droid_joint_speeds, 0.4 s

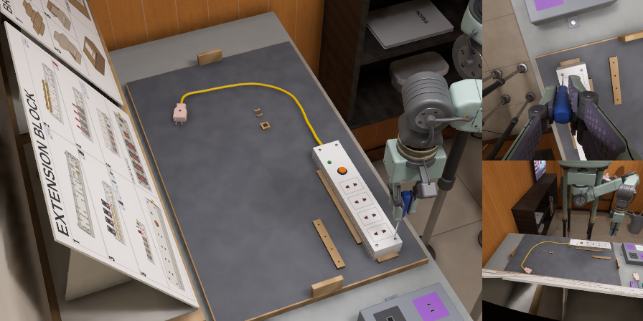R joints -105 110 72 120 65 95 -99, 519 250 157, 0 3 -100, 98 -18 -1, 14. Torso joints 606. Base. Camera 972 861 1124, -17 -63 -76, -96 28 -2

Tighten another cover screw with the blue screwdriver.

[0.00, 0.00, 0.01, 0.01, 0.01, 0.00, -0.09, 0.96, 0.000, 0.000, 0.000, 0.000]
